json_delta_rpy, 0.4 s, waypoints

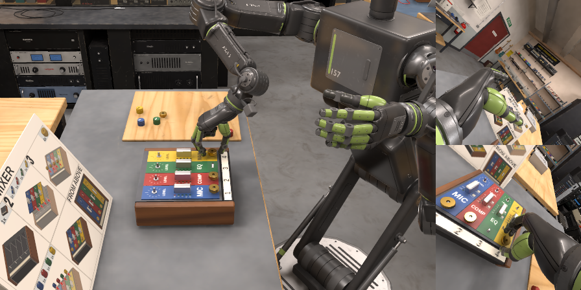R 449 -132 93, -1 1 -100, 87 -49 -1, 32, tips 15 23 124, 24 71 125, 6 71 125, -10 39 65, -21 39 60. L 469 256 419, 63 -77 9, -76 -64 -13, 96, tips 15 12 123, 21 -106 124, 4 -106 125, -13 -107 122, -28 -104 102. Base. Camera 1007 710 782, -47 -69 -55, -83 56 2

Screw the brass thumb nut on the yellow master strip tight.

{"right": {"position": {"x": -1.3, "y": -0.2, "z": 0.4}, "rotation": {"roll": 0.6, "pitch": -0.2, "yaw": 48.9}, "thumb": {"thumb_x": -0.1, "thumb_y": 0.1, "thumb_z": 0.0}, "index": {"index_x": 0.0, "index_y": 0.2, "index_z": 0.0}, "middle": {"middle_x": 0.0, "middle_y": -0.2, "middle_z": 0.1}, "ring": {"ring_x": 0.0, "ring_y": 1.0, "ring_z": 1.0}, "little": {"little_x": 0.7, "little_y": -0.6, "little_z": 0.2}}, "left": {"position": {"x": 0.2, "y": -1.3, "z": 0.1}, "rotation": {"roll": 0.0, "pitch": -0.1, "yaw": 0.0}}, "base": {"forward": 0.0, "left": -0.1, "turn_left": 0.0}}
